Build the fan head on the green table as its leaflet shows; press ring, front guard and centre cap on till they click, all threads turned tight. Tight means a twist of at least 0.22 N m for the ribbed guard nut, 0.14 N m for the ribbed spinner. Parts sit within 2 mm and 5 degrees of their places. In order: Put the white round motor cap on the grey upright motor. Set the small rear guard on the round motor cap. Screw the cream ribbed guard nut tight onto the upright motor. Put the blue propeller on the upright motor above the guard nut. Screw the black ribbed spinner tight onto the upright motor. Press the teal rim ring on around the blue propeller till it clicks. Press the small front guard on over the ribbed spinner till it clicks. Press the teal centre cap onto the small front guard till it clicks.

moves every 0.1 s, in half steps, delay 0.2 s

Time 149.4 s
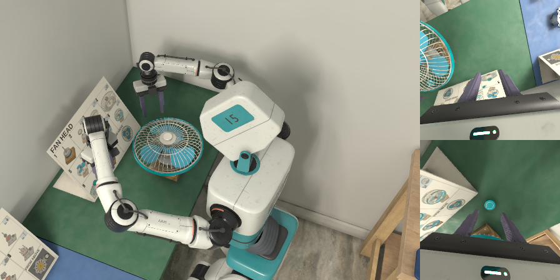C553 R458885577505599487594499535066e529823576 L422855481500600500444500417054e447810414

R502548494
R501526496
R500508500
hold
hold
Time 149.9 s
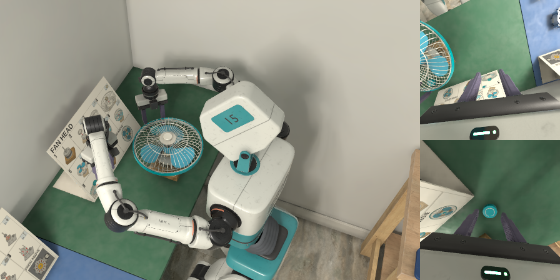C553 R459901575505599487594500535066e530830579 L422855481500600500444500417054e447810414

R501514498
R502528494
R502534494
R501528496
R501516498
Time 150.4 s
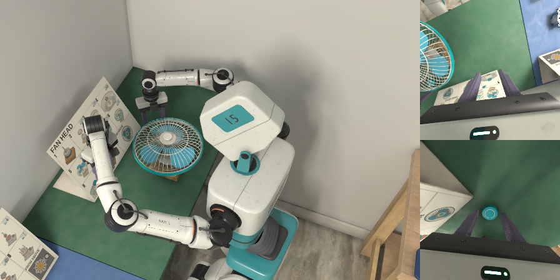C553 R459905575505599487594500535066e530832579 L422855481500600500444500417054e447810414

hold
hold
R500498500500500500460
R500498500500500500460
R500500500500500500460
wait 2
R500500500500500500460
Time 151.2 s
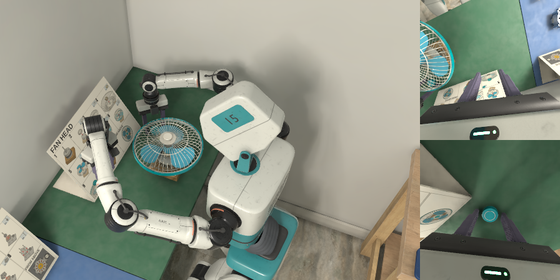C553 R459908574505599487594500535066e530834579 L422855481500600500444500417054e447810414

R500500500500500500490
R500500500500500500490
R500500500500500500490
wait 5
R499472504
R497442508
R497416508e499458491
R496402505e497448484
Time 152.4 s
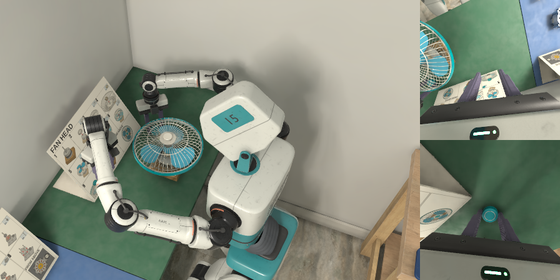C553 R459906575505599487594500535047e530833579 L422855481500600500444500417054e447810414

R499394504
R500396500
R504398489
R512402472
R520418448e517454493
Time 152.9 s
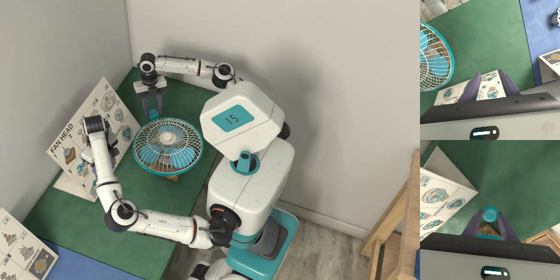C553 R458879576505599487594500535047e529821576 L422855481500600500444500417054e447810414

R527438427e525458500
R532458414e528470505
R535472404e523478506
R536480402e520480503
R536482400e513480498
